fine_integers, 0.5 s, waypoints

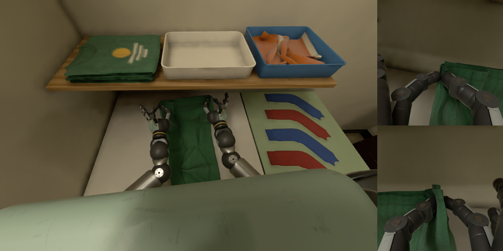R 562 -173 977, 100 6 -4, 6 -100 2, 0, tips 0 -10 146, 23 78 145, 0 8 148, -23 77 145. L 545 92 976, 100 2 -4, 2 -100 6, 0, tips 0 11 144, 23 -84 143, 0 -6 147, -23 -86 142. Base. Head -6 59. Camera 121 -8 1486, 51 -6 -86, -11 -99 0
56228,-17280,97730,-22491,-862,-21562,28,0,-1014,14579,2303,7780,14492,0,784,14818,-2303,7724,14514,54465,9157,97616,22440,881,21613,0,0,1084,14362,2303,-8364,14331,0,-603,14663,-2303,-8639,14162,0,0,0,-1098,10255

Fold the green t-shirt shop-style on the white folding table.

59804,-16787,97802,-22482,-880,-21557,0,0,2349,12294,2303,7826,14484,0,-4152,10706,-2303,7775,14508,58211,9664,97640,22393,790,21571,0,0,-1981,12433,2303,-8860,13974,0,3794,10964,-2303,-8710,14118,-3380,-667,38,-1098,10255
